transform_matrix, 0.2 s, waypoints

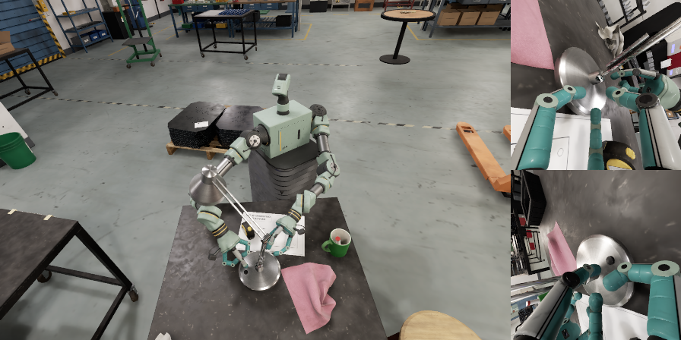R 547 -538 913, 68 21 -70, -73 9 -68, 10, tips 0 1 146, 17 9 109, -17 10 109. L 536 -412 905, 30 -90 -31, 10 -29 95, 35, tips 0 26 147, 22 -13 147, -22 -13 147. Camera 1009 -691 1819, -67 34 -66, 50 87 -6
right matrix: 0.082 -0.725 0.683 0.547 -0.972 0.092 0.214 -0.538 -0.218 -0.682 -0.698 0.913; gripper: 0.010; thumb: 0.000 0.001 0.146; index: 0.017 0.009 0.109; middle: -0.017 0.010 0.109
left matrix: 0.947 0.103 0.304 0.536 0.321 -0.291 -0.901 -0.412 -0.005 0.951 -0.309 0.905; gripper: 0.035; thumb: 0.000 0.026 0.147; index: 0.022 -0.013 0.147; middle: -0.022 -0.013 0.147

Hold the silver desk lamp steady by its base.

right matrix: 0.082 -0.726 0.683 0.547 -0.972 0.092 0.215 -0.538 -0.219 -0.682 -0.698 0.913; thumb: 0.000 0.000 0.146; index: 0.016 0.010 0.108
left matrix: 0.946 0.104 0.307 0.540 0.324 -0.288 -0.901 -0.424 -0.005 0.952 -0.306 0.894; thumb: 0.000 0.025 0.147
